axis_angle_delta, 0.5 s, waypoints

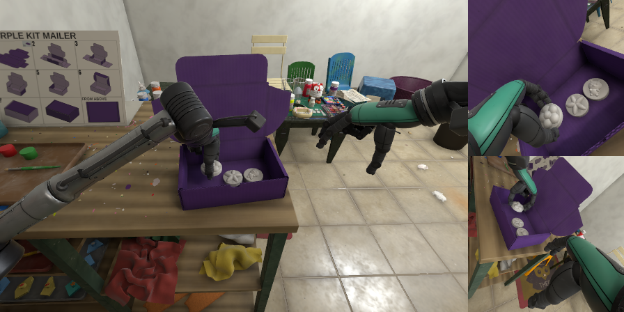R 534 -241 927, 8 12 -99, 67 73 14, 88, tips 15 -5 124, 24 98 126, 6 98 125, -10 40 66, -22 39 60. L 583 39 860, 0 1 -100, -100 3 0, 45, tips 15 -15 125, 24 -75 126, 6 -75 126, -10 -42 60, -22 -41 54. Base. Head -2 26. Camera 199 -3 1204, 77 -3 -64, -3 -100 1

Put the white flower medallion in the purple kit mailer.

right position: 0.0 0.0 0.0; gripper: 8.8; thumb: 0.0 0.0 0.0; index: 0.0 0.0 0.0; middle: 0.0 0.0 0.0; ring: 0.0 0.0 0.0; little: 0.1 0.0 0.0
left position: 0.0 0.0 -4.0; rotation: -0.68 -0.04 -0.73 0.6; gripper: 2.9; thumb: 0.1 -0.6 -0.1; index: -0.1 0.3 0.0; middle: 0.0 0.3 -0.1; ring: 0.0 0.0 0.0; little: 0.1 0.0 0.0
base: 0.0 0.0 0.0
